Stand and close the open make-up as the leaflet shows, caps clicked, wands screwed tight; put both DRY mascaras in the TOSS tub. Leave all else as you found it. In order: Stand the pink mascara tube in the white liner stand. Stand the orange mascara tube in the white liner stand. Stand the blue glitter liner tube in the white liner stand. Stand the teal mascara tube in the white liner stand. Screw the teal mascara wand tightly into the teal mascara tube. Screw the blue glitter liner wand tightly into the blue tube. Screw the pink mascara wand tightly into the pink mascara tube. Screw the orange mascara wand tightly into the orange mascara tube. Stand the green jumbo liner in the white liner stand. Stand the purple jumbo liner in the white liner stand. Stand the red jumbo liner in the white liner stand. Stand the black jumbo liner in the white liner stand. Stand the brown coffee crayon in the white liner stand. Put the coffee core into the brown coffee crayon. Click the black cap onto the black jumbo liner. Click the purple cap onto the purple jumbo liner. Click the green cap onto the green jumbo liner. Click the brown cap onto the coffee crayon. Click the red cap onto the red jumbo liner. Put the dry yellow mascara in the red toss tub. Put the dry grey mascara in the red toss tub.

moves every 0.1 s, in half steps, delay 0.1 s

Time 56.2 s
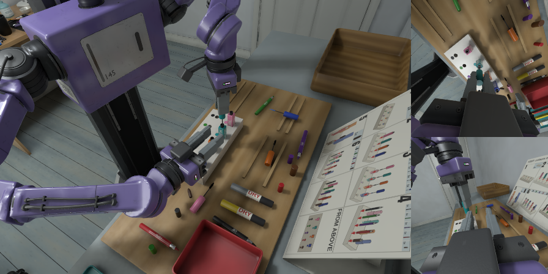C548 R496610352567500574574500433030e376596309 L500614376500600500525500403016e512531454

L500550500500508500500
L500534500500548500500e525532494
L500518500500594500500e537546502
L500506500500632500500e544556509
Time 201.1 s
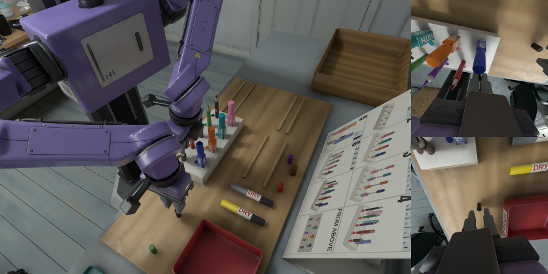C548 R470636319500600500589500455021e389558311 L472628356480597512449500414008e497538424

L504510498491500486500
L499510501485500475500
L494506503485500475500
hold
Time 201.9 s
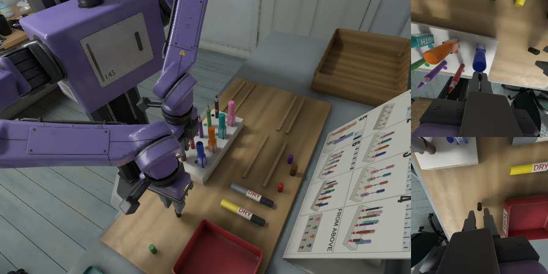C548 R470636319500600500589500455021e389558311 L472630356492600505449500414008e492533425

L499502501496500490500e490490502
L499506501490500482500
L497508503
L499506501493500490500
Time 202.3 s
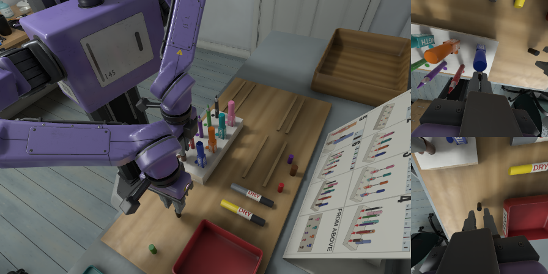C548 R470636319500600500589500455021e389558311 L472631356497600502449500414008e489531425

hold
L500502500
hold
hold
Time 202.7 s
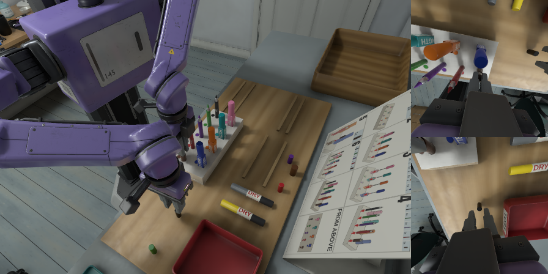C548 R470636319500600500589500455021e389558311 L472631356500600500449500414008e488530425

hold
hold
L500500500500500500513
hold
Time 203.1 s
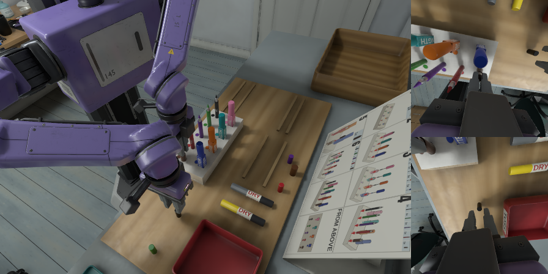C548 R470636319500600500589500455021e389558311 L472631356500600500449500414008e488530425

hold
hold
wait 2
R500500500500516500504 L501472501
R500500500500532500500 L501440501
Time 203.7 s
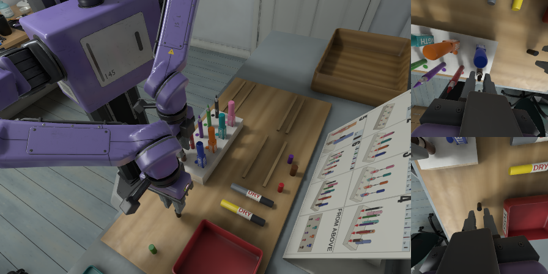C548 R470636319500600500589500455021e389558311 L472631356500600500449500414021e488530425

R500500500500542500500 L506398508
R499500501500542500500 L512374517e506456561
R500498503500528500500 L523364533500502500500e513454576
R500498503500516500500 L538368550501504499500e521456589
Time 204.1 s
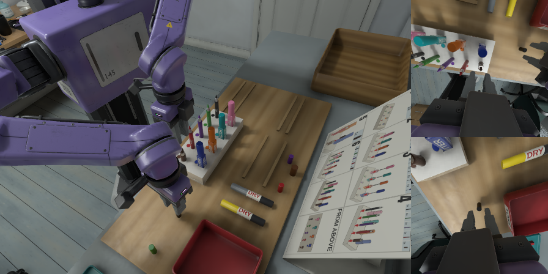C548 R470636319500600500576500435025e390555312 L473613359500600499449499414021e488523434

L560398576501506499500e532462602
R500500500 L577430598503508500500e545472615
L589462615501508501500e553484625
L595478623501508501500e554496629
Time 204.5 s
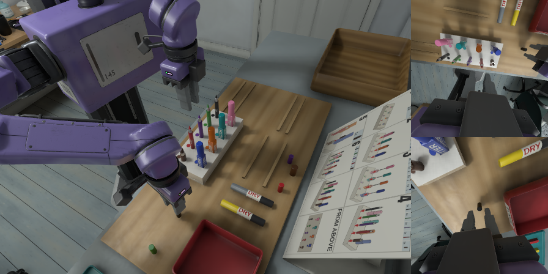C548 R470636319500600500574500433025e390555312 L482599370501600499446500416021e492518447

L595488626501510501500e550506633
L597492628503510500500e552520635
L597492628503510500500e567550638
L597492628503510500500e576578641
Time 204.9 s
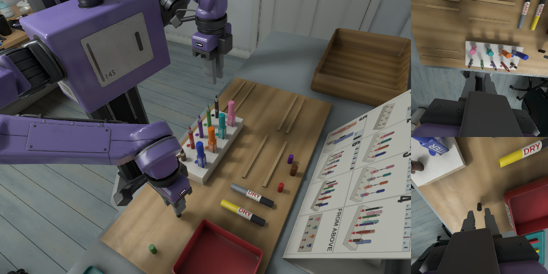C548 R470636319500600500575500433025e390555312 L498597391500600499442499418021e501519469

L597494628503508500500e579606641
L598494626501508499500e567624636
L598496626503508497500e554638626
L597502625503508497500e534642615
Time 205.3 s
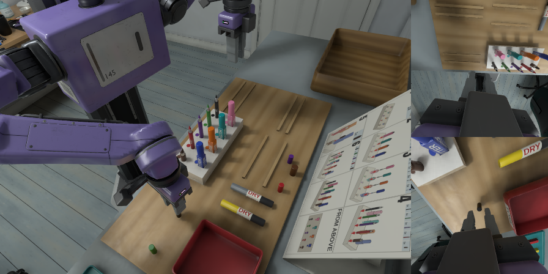C548 R470636319500600500575500433025e390555312 L515595414499600498437498422021e515539498

L594528619504508498500e517638601
L585556608503508500500e504636586
L566576585e497618564
L544580558e494594544
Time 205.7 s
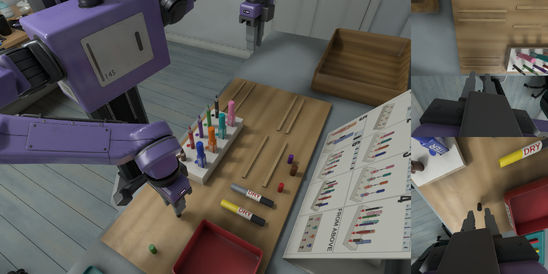C548 R470635319500600500575500433025e390555312 L529601432499600498434498425021e517562514

L523560533504502498500
hold
hold
hold
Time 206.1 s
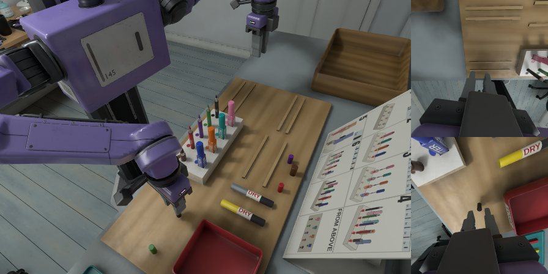C548 R470636319500600500575500433025e390555312 L532609436500600500433500425021e516569517

hold
R500522500
R500542500
R499558499e510530493
R499554499
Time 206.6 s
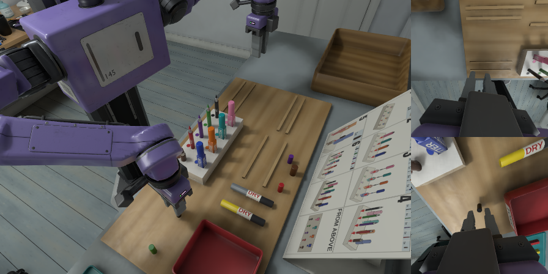C548 R470639319500600500575500433025e391557311 L532609436500600500433500425021e517569517

R500538500
hold
hold
hold
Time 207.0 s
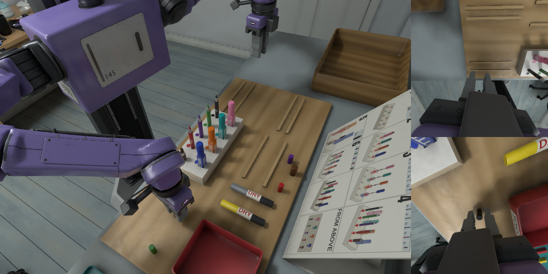C548 R470645319500600500575500433025e392560311 L532609436500600500433500425021e517569517

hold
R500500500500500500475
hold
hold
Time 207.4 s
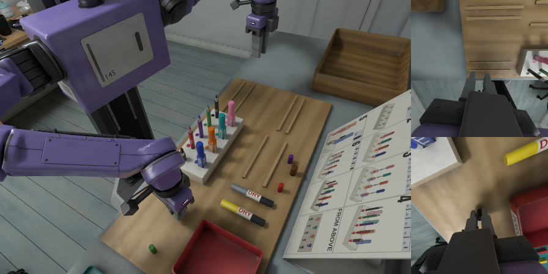C548 R470646319500600500575500433012e392560311 L532609436500600500433500425021e517569517

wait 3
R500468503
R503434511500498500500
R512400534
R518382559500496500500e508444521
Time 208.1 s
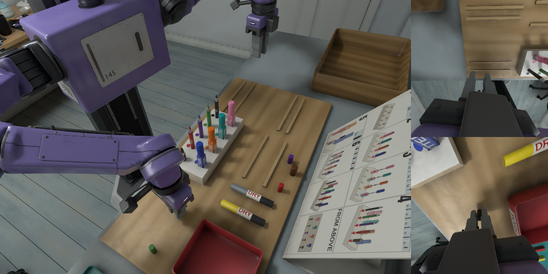C548 R470640320500600500575500434012e391556312 L532609436500600500433500425021e517569517

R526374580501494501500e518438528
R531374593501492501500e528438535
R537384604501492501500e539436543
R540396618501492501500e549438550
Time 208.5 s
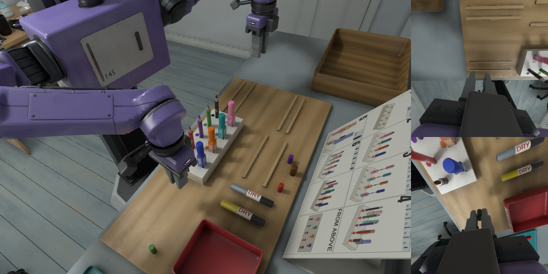C548 R475619332501600500577500436012e395545317 L532609436500600500433500425021e517569517

R543412629501490501500e561444555
R546428637500490500500e568450559
R549444643500490500500e574458565
R552458649500490500500e580466570
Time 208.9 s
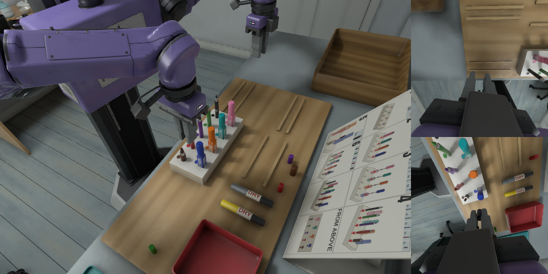C548 R480606350500600500580500440012e402538324 L532609436500600500433500425021e517569517

R552480651500490500500e585478576
R552502651501488499500
R549530646501488499500
R546552637501490499500
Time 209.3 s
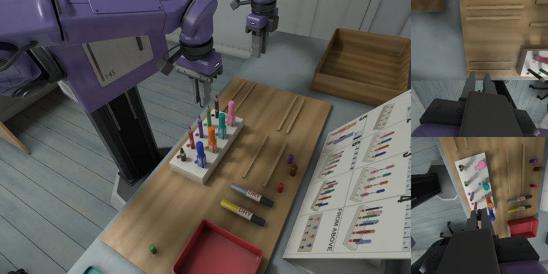C548 R490602377499600499584500445012e419534340 L532609436500600500433500425021e517569517

R538560614501492499500e575526563
R530556587501494499500
R518538553
hold
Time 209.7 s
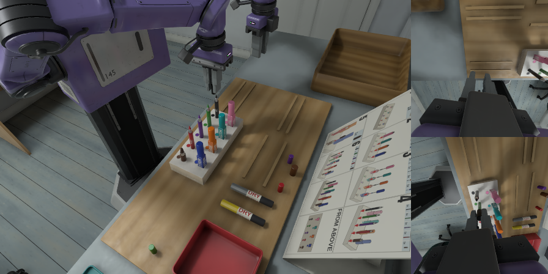C548 R495610395499600499586500449012e428536348 L532609436500600500433500425021e517569517

hold
hold
hold
hold
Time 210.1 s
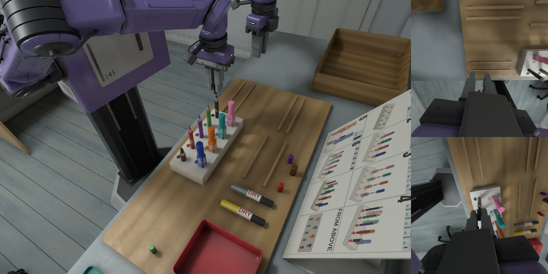C548 R496612398500600500586500449012e430538350 L532609436500600500433500425021e517569517

hold
R500508497
R500516497
R499520499
R500518500
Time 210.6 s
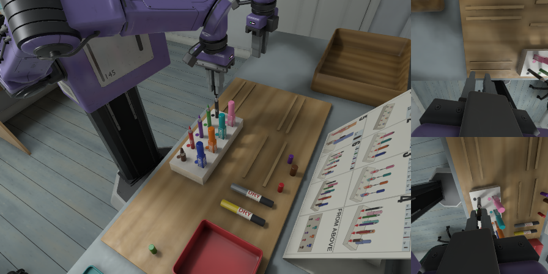C548 R496614397500600500586500449012e431538350 L532609436500600500433500425021e517569517

R500514500
R500512500
R499512499
R499514499
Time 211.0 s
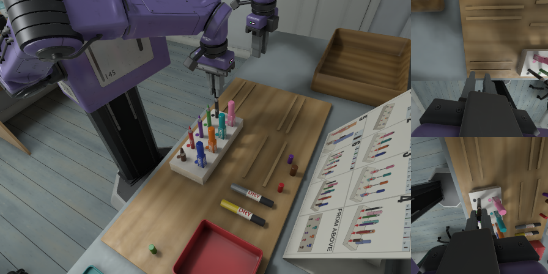C548 R496616397500600500586500449012e431539350 L532609436500600500433500425021e517569517

hold
R500506500
hold
hold
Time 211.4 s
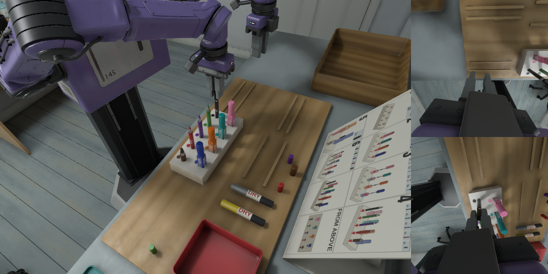C548 R496618397500600500586500449012e432540350 L532609436500600500433500425021e517569517

hold
R500508500
R500516500
R499522501
R497522500
R497518500
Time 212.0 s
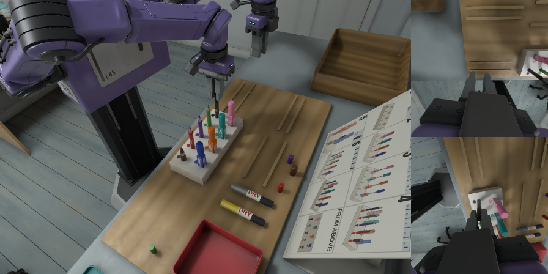C548 R497620397500600500586500449012e432540350 L532609436500600500433500425021e517569517

R499514499
R501508499
R501500499
R501490499e500502497
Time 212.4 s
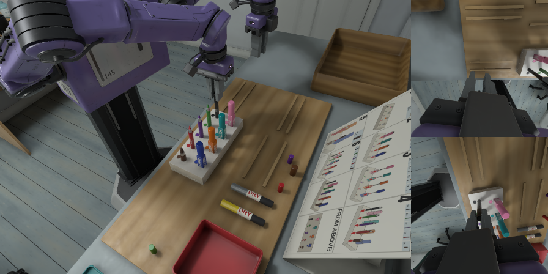C548 R496620398500600500586500449012e432540350 L532609436500600500433500425021e517569517

R500484500
R500482500
hold
hold
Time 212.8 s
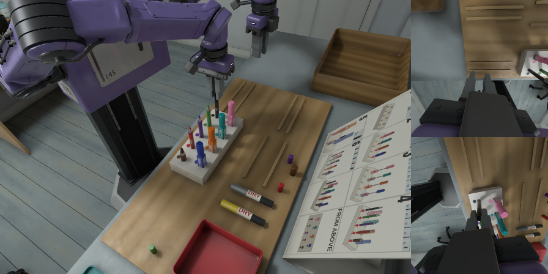C548 R496618397500600500586500449012e432540349 L532609436500600500433500425021e517569517

hold
hold
R500506500
R500512500
R500514500
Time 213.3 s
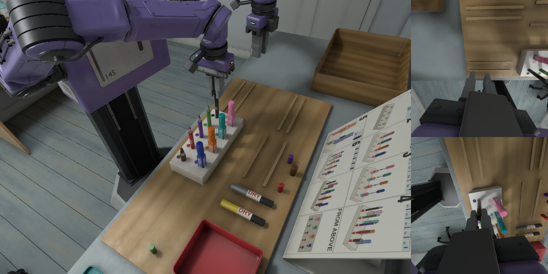C548 R496618397500600500586500449012e432540349 L532609436500600500433500425021e517569517

R499512499
R499508499
hold
hold
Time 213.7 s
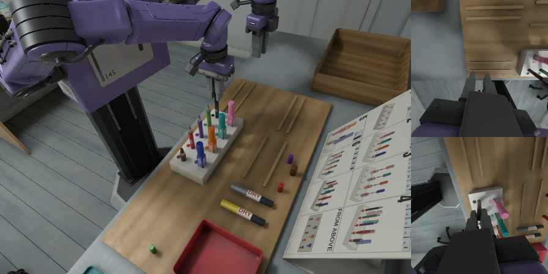C548 R496620397500600500586500449012e432541349 L532609436500600500433500425021e517569517

hold
R500500500500500500513
hold
hold
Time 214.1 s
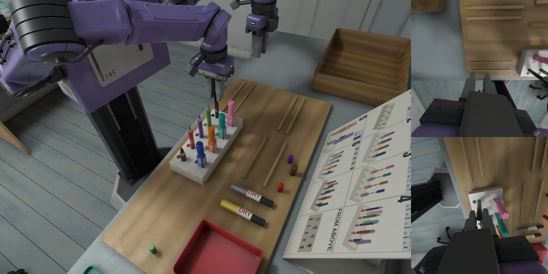C548 R496620397500600500586500449025e432541349 L532609436500600500433500425021e517569517

R500500500
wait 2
R500474500 L505508474500506500504
R494450494 L509518447500514500500
R474436470 L515530412500524500500
R446442441e435468446 L520538386500532500500
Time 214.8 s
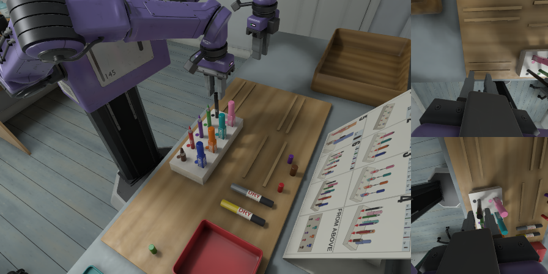C548 R496617397500600499586500449025e431539349 L533610433500600500431500427025e518566514

R421454414e415472424 L521542368499538499500
R408466399e399480415 L523544359497540500500
R403472394e389486417 L523546357497540500500
R401476392e381494422 L523548357497540500500
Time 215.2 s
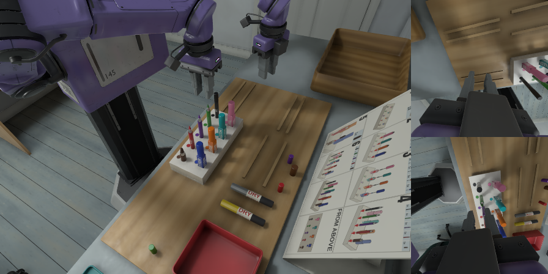C548 R486608386501600500586499449025e419534339 L536616414500600502419501442025e525555496

R401476392e375500428 L522548358496540499500
R400476391e371508435 L520548357496540499500
R398476389e368516444 L522548358496540499500
R398476392e366526452 L522548358497540500500
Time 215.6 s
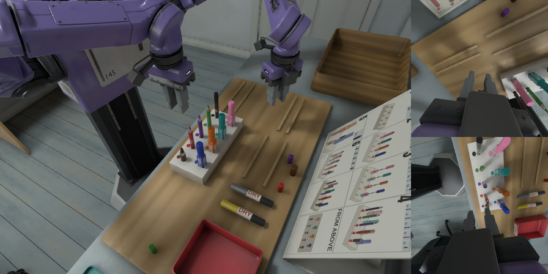C548 R471604368501600500586499449025e399534326 L541624391499600501408500461025e529554472

R400478394e367534462 L523548359497540500500
R405478399e375540472 L522544366496538499500
R419482414 L518538385496532499500
R436486434 L515530412497526497500
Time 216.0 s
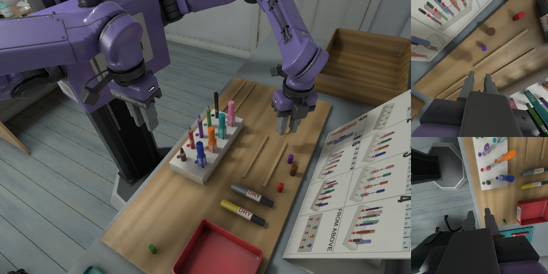C548 R453600348501600500586499449025e372540318 L545633366499600501401499485025e526564443

R461492460 L509518447
L505508474
hold
hold
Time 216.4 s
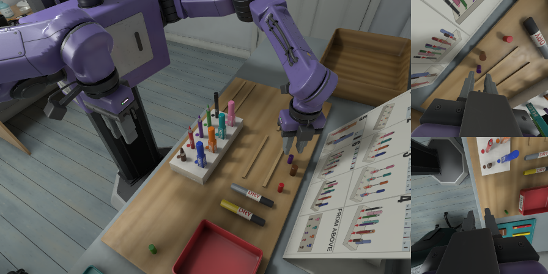C548 R446598342500600500586500450025e366543318 L546636357500600501400500494025e523567436

hold
hold
L500522500
L503542500
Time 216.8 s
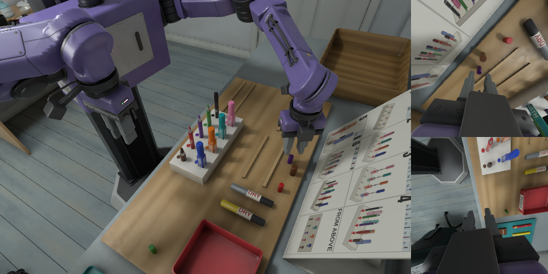C548 R446598341500600500586500449025e366543318 L546636357500600500400500494025e523567436

L503558500
L503554500e501530496
L500538500e501522499
Le503518503
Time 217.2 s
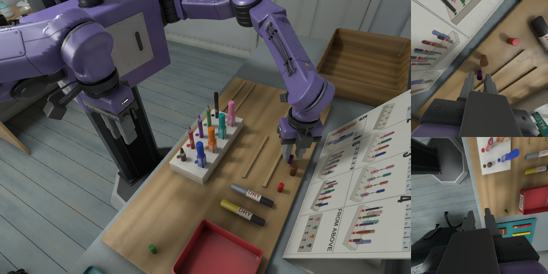C548 R446598341500600500586500449025e366543318 L547643356500600500400500494025e523571435

L500506500
hold
hold
hold
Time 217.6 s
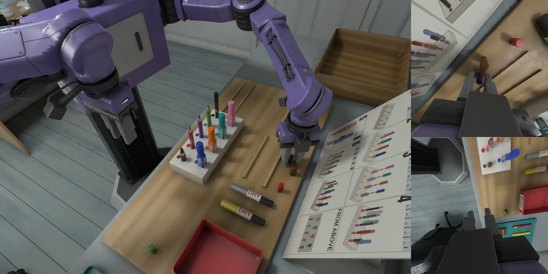C548 R446598342500600500586500449025e366543318 L547646356500600500400500494025e523573435

L500500500500500500475
hold
hold
hold
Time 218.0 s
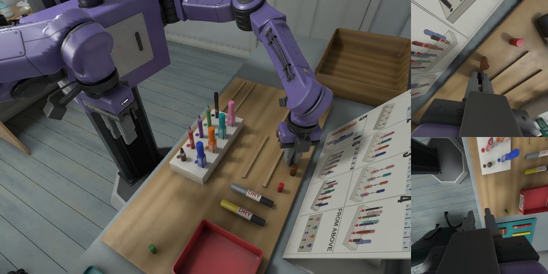C548 R446598341500600500586500449025e366543318 L547646356500600500400500494012e523573435

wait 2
L494468503500502500500
L485436505500504500500
L458404515500512500500
L427392524500520500500
L400392535501528501500
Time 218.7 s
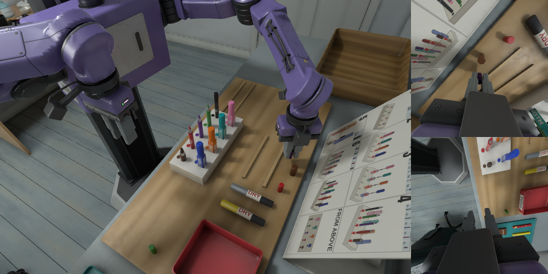C548 R446599341500600500586500449025e366543318 L545638357501600500400501496012e524568437

L385396540501530501500e506432555
L372408544501534501500
L365418546501536501500
L358434547501538501500e494452536
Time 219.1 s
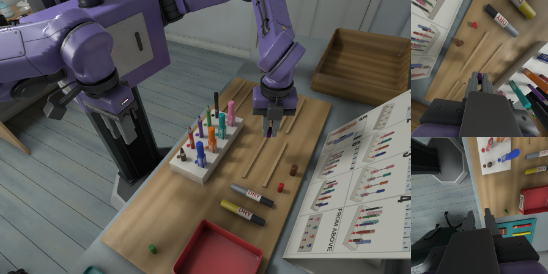C548 R446598342500600500586500449025e366543318 L527621363501600499401501512012e525556446

L353450550503540503500e492460528
L349470552503540503500e492470517
L350488550501540501500e489474506
L370502544501534501500e491484497
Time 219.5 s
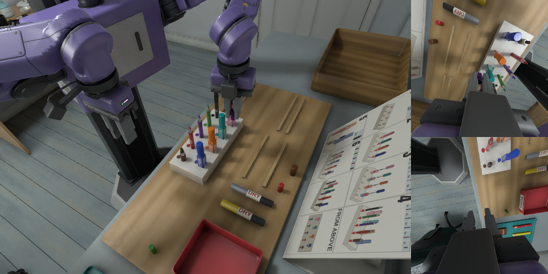C548 R446598342500600500586500449025e366543318 L504612370501600499406501534012e523549452

L396510537501528501500
L434510523501518501500
hold
hold
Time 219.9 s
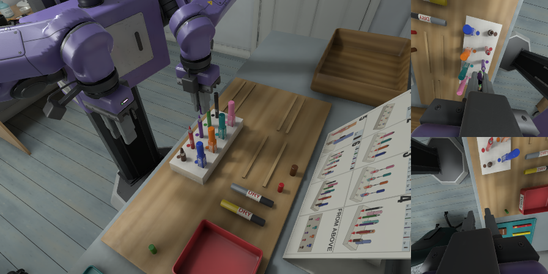C548 R446598342500600500586500449025e366543318 L485613377501600500413501550012e522546451

hold
hold
L497506500
L497514500
L497518500
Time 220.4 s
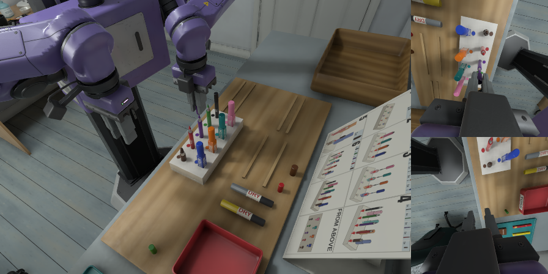C548 R446598342500600500586500449025e366543318 L484613377500600500414500550012e522546451

L500518500
L500514500
L500512500
L500514500
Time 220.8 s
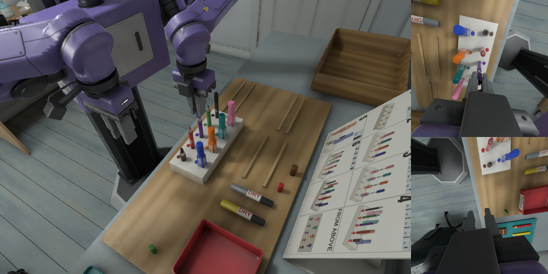C548 R446598341500600500586500449025e366543318 L484616377500600500414500550012e522547450

L500514500
L500512500
hold
hold
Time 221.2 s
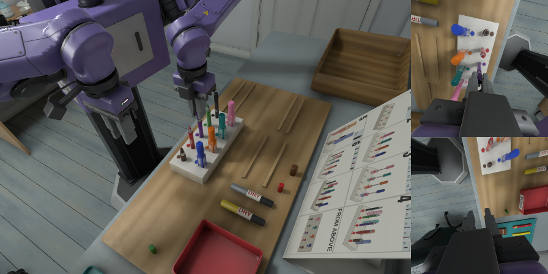C548 R446598341500600500586500449025e366543318 L484618377500600500414500550012e522548450

hold
L500506500
L500514500
L500522500
L500522500
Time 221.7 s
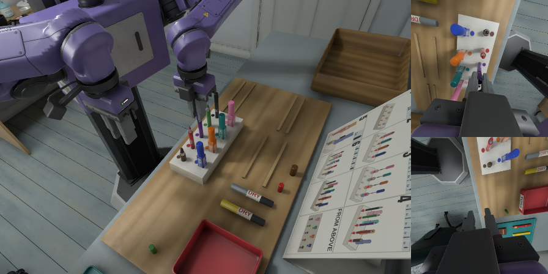C548 R446598342500600500586500449025e366543318 L484619377500600500414500550012e523549449

L499516501
hold
L500506500e504510498
L501498501
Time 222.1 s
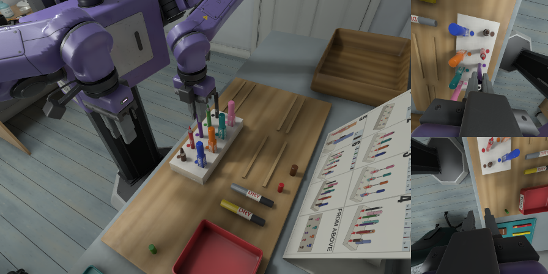C548 R446598342500600500586500449025e366543318 L484620377501600499414501550012e523549449

L501490499
L500482500
L500482500
L499488501
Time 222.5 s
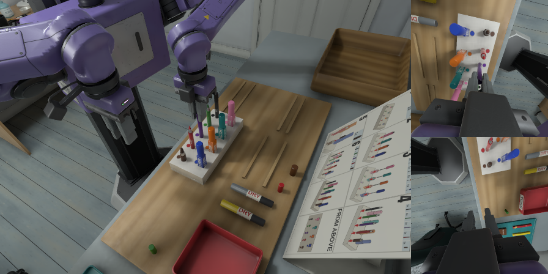C548 R447599341500600500586500449025e366543318 L484619377500600500414500550012e523549449

hold
hold
hold
hold
